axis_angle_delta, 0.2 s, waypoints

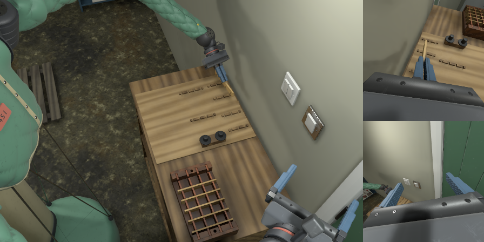R 877 -304 693, 65 75 -12, 76 -65 7, 110. L 826 482 134, 40 -72 -57, -90 -42 -10, 4. Camera 612 -565 1285, 1 58 -81, 100 -2 0

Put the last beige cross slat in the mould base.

right position: 0.1 0.0 -0.1; rotation: 0.98 0.09 0.17 0.1
left position: -1.5 -5.0 0.1; rotation: -0.07 0.07 1.00 9.1; gripper: 0.0
